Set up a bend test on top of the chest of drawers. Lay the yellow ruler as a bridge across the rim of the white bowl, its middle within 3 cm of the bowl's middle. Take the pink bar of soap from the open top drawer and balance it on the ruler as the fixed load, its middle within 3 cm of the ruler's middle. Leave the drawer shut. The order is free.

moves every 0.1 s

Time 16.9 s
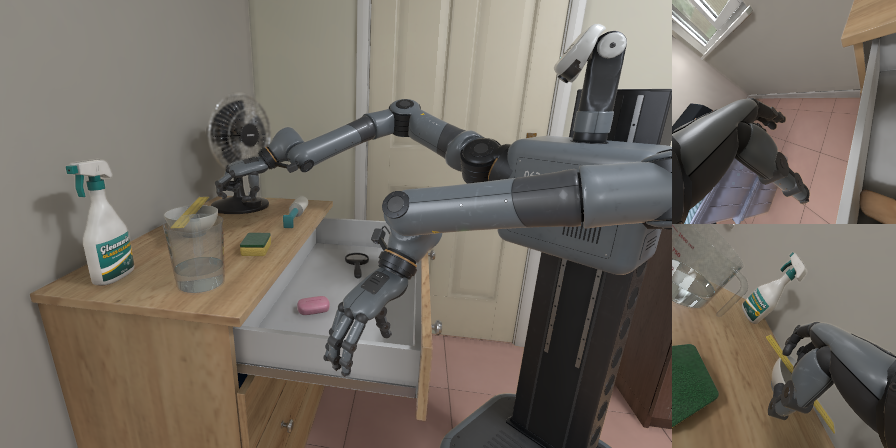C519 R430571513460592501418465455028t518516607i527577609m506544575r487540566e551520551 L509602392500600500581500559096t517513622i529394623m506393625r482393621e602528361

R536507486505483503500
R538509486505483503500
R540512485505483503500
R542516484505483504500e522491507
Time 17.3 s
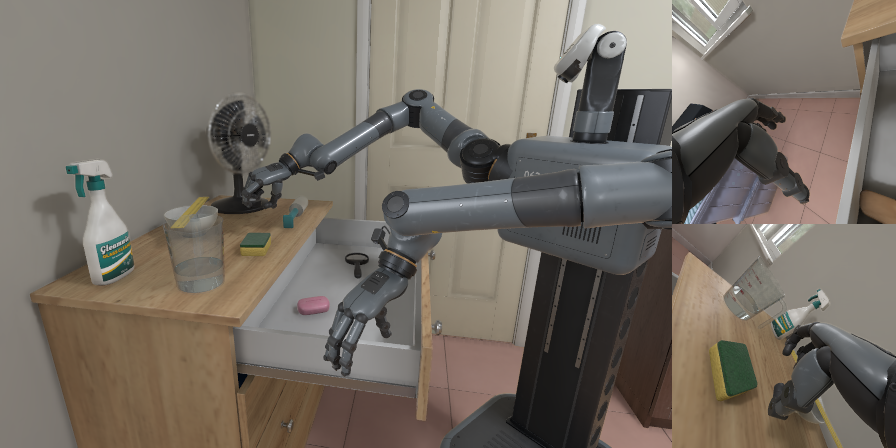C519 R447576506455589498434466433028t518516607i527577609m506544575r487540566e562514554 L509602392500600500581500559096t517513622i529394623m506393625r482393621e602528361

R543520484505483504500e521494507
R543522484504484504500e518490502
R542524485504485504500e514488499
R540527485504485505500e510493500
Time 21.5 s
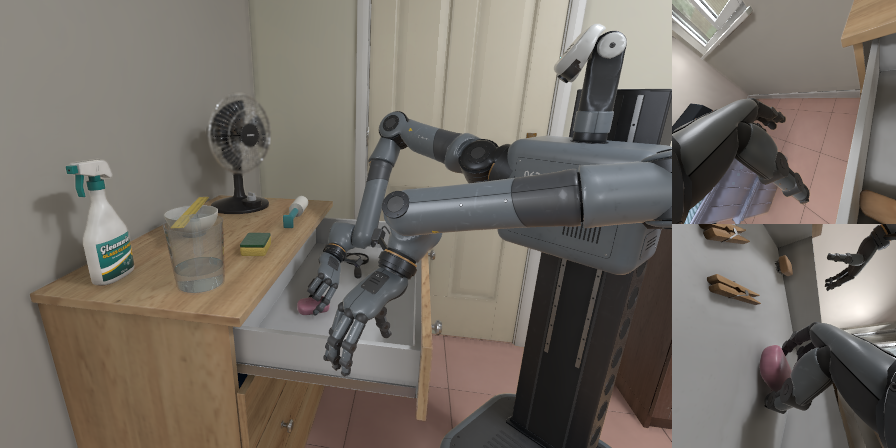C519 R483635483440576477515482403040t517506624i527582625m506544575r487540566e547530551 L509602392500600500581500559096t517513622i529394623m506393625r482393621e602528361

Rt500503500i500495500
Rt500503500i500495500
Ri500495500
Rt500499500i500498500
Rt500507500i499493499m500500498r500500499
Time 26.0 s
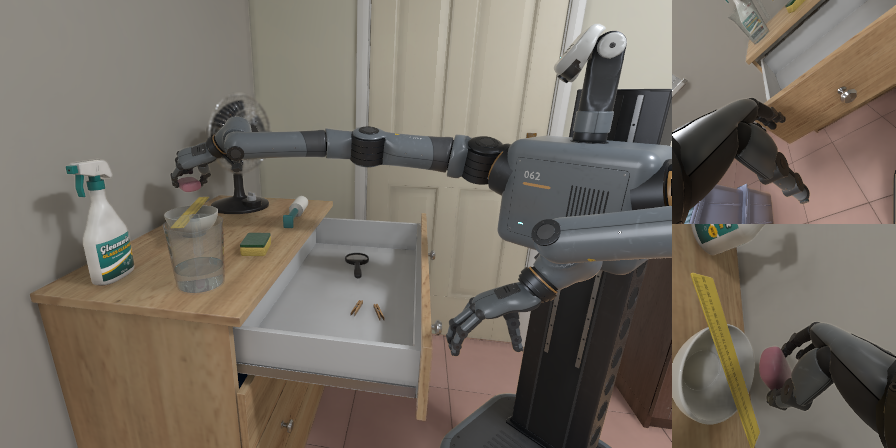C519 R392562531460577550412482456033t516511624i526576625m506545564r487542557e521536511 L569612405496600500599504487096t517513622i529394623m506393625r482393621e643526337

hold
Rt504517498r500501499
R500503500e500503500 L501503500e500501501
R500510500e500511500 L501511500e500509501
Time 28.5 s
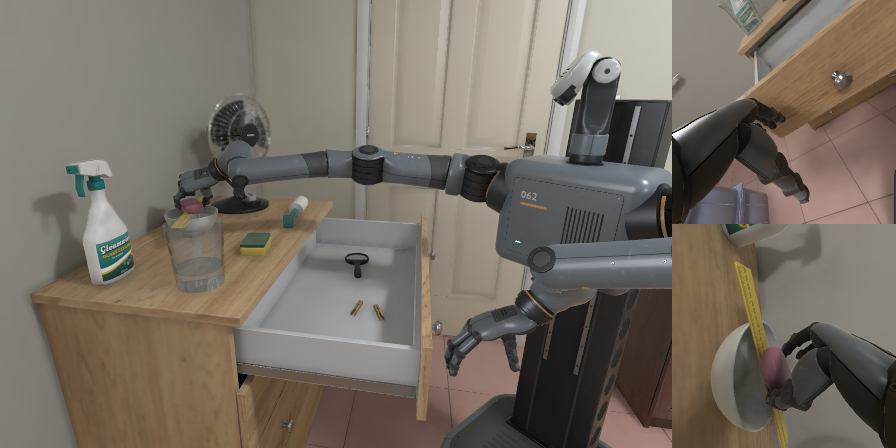C519 R392578530459577550412482456036t516508623i526578625m506545564r486543556e522549514 L569623405496600500599504487096t517513622i529394623m506393625r482393621e643537337

R500499500t500499500i500501500
Rt500498500i500502500
Rt501495500i501507500m500500502r500499502
Rt501493500i501510500m500499505r500499505
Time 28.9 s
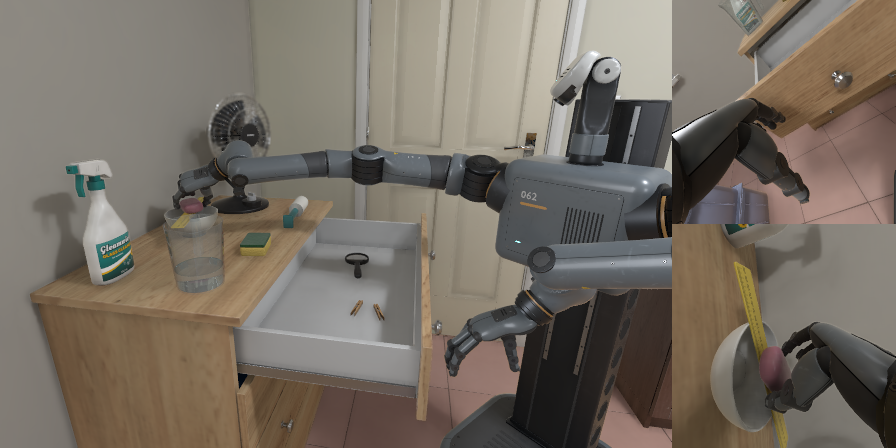C519 R392578530460577550412482456040t516506623i527581625m506545564r486543556e522549514 L569623405496600500599504487096t517513622i529394623m506393625r482393621e643537337

Rt500496500m500498507r500499505
Rt500501500m500499507r500499505
Rt500502500i500501500m500500505r500499505
Rm500501503r500499505
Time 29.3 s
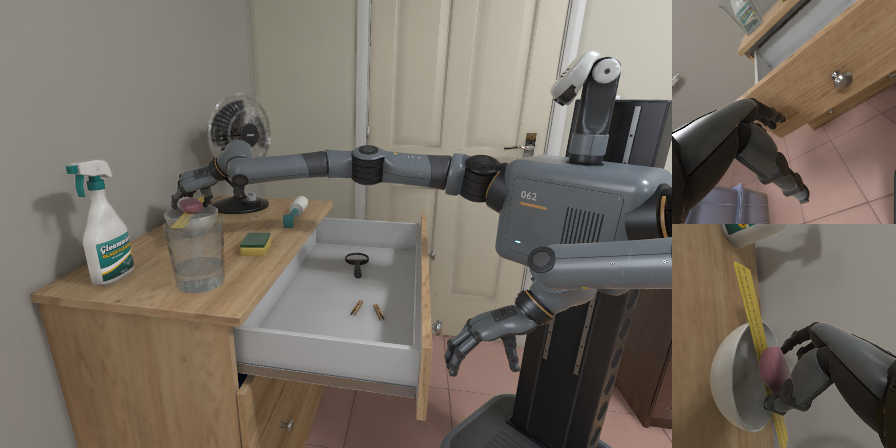C519 R392578530459577550412482456046t517504623i527589625m506543573r487541564e522549514 L569623405496600500599504487096t517513622i529394623m506393625r482393621e643537337

Rm500500502
hold
R500500500m500500501
hold
R500499500 L499500500
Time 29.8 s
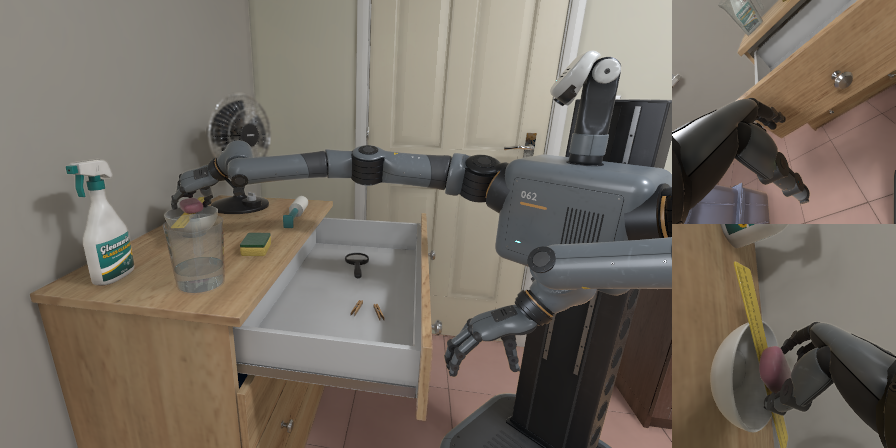C519 R392578530459577550412482456046t517504623i527589625m506544575r487541566e522549513 L569623405496600500599504487096t517513622i529394623m506393625r482393621e643537337

R500494500 L495500501
R500488499 L490500502
R501479499 L485500503
R502473500 L482500504
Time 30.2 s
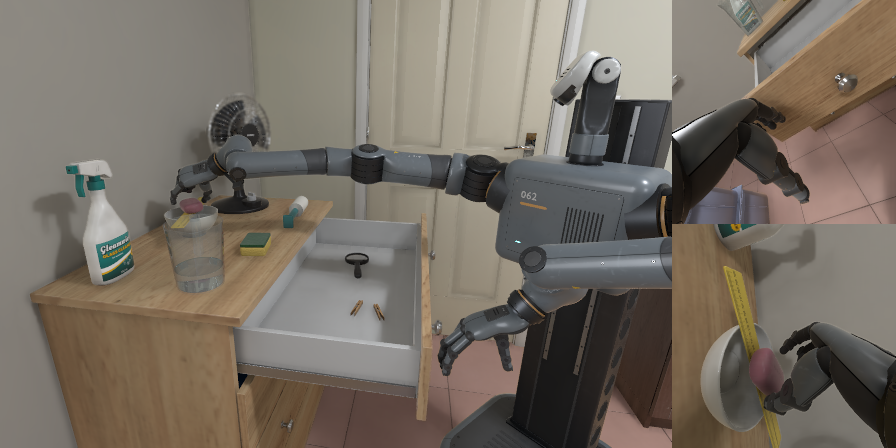C519 R392573530459577550412482456046t517504623i527589625m506544575r487541566e521547512 L565624406496600500599504487096t517513622i529394623m506393625r482393621e639538338

R506474499e503493512 L484500504
R511478498e508494530 L487500503
R513477500 L487499503m500495499
R514480499 L481500504m500492498
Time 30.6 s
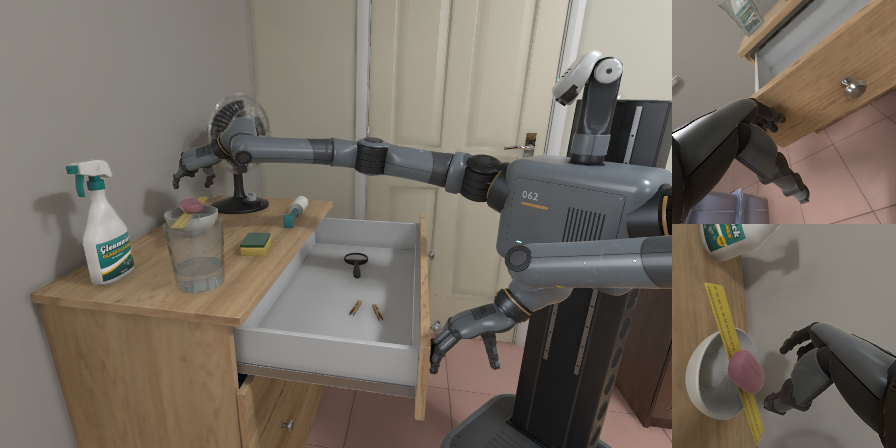C519 R397561529459576550412482456046t517504623i527589625m506544575r487541566e524543520 L560624408495600501599505488096t517513622i529395624m506400626r482393621e634539339

R520481498 L469501506500501501500m500490498
R524483499500501500500 L457502509500500502500m500488497
R519488500 L450502512500499504500i500498499m500487497
R510495500 L447503513501499506500i500497499m500486496
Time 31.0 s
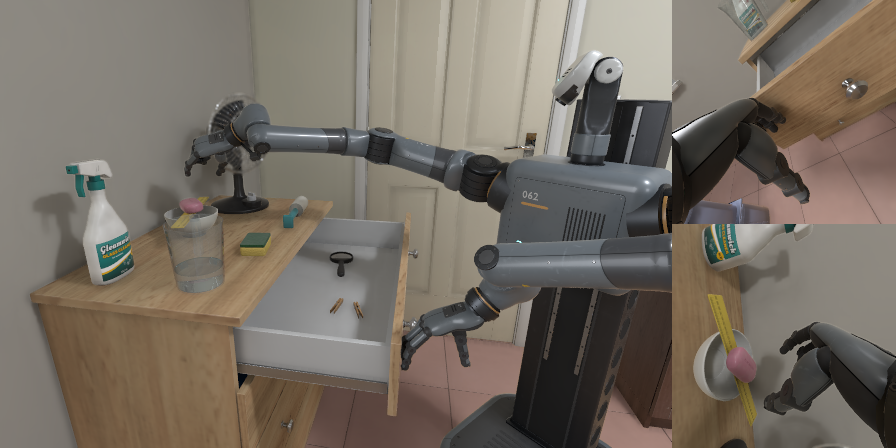C519 R407553528459576551412481457046t517504623i527589625m506544575r487541566e532538533 L545624411491600501599509489096t517513622i529396624m506400626r482393621e623543344

R503501499 L447504513501499508500m500484496
R500502498 L447505513500498509500i500496498m500484495e467516520
L448504514500497509500m500485495
L448503514500498510500i500496498m500485495
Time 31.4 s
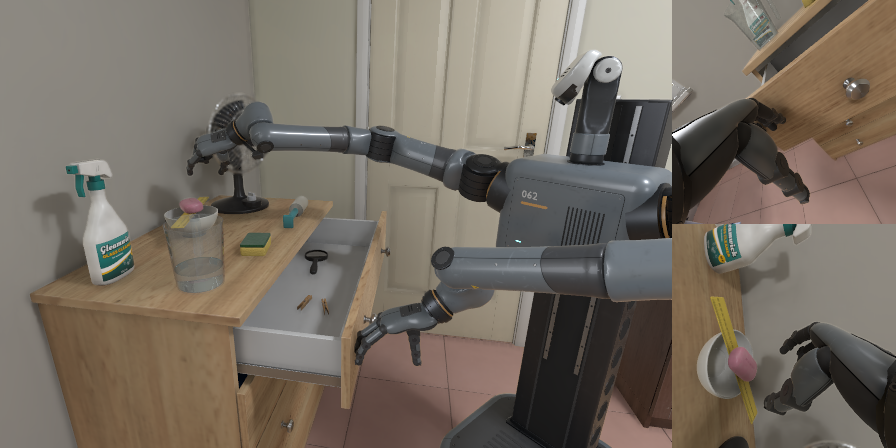C519 R408553527459576550412482457046t517504623i527589625m506544575r487541566e533538535 L523627417480598501598520494096t517513622i529397624m506396625r482393621e609550352

R499502501 L448502513500498511500i501494498
R499501501 L447502513500498511500m500485496
L447502513500498510500i501492497
L447501513500498509500i501492497
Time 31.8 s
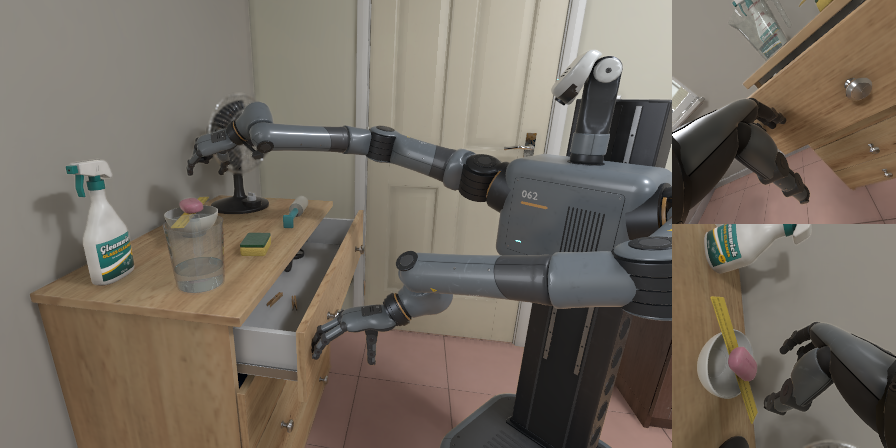C519 R408553527459576550412482457046t517504623i527589625m506544575r487541566e533538535 L501629422467594501594533499096t517513622i529397625m506391624r482393621e599559363

L447500513500499508500i501491497
L448499512499499506500i501490496
L452498511499500504500m500491497
L459498510i501489496
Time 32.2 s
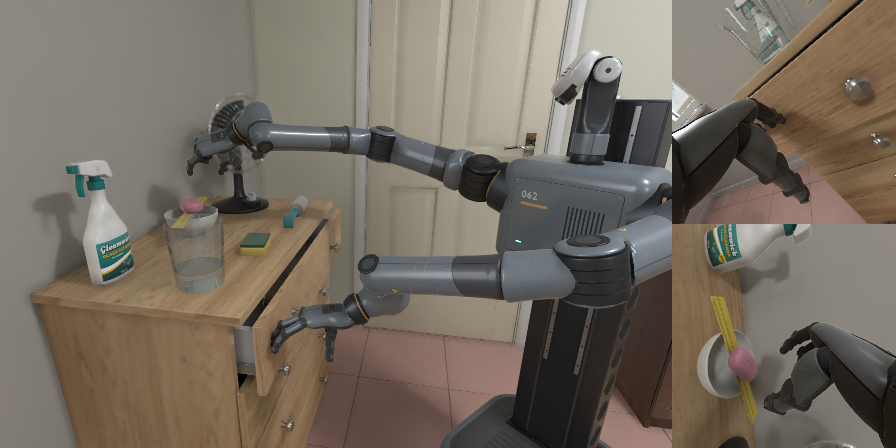C519 R408553527459576550412482457046t517504623i527589625m506544575r487541566e533538535 L480629427460592500592540501096t517513622i529397624m506389623r482393621e590563380

L472497507i501489495m500493498
L483497505500500502500m500495499
Lm500498500
Li501494498m500498500
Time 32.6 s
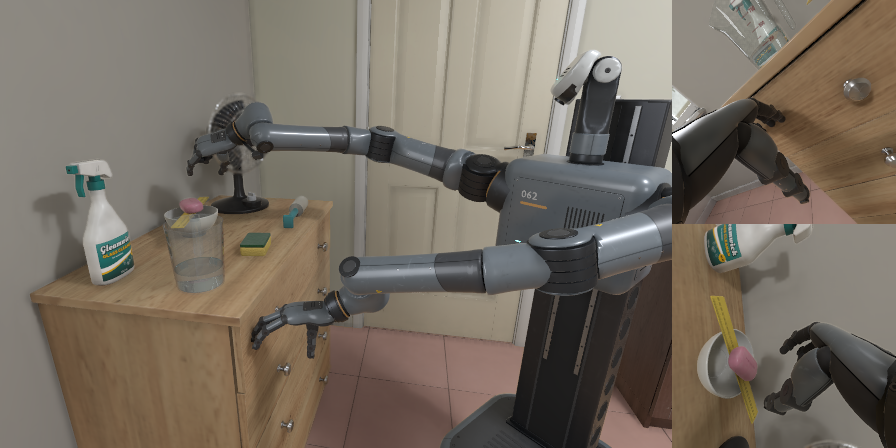C519 R408553528459576550412482457046t517504623i527589625m506544575r487541566e533538535 L472629430459591499591541501096t517513622i529394623m506387623r482393621e587565390

L498499500500501501500m500499500
Lm500500501
Li501492496m500501500
L498499501i501491496m500502501
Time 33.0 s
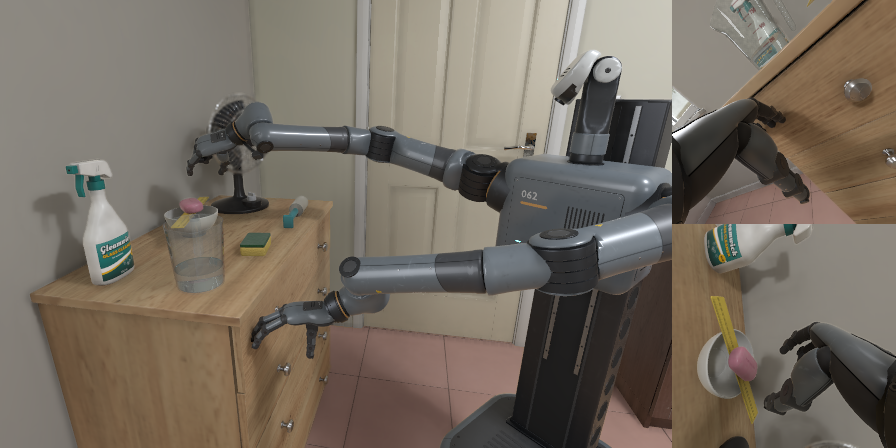C519 R407553527459576550412482457046t517504623i527589625m506544575r487541566e533538535 L472629430459591500591541501096t517513622i529395623m506389624r482393621e587565390

L496499501m500502500
L495499501i501493497m500502500
L494500501i501494498m500502500
L493501502i501494498
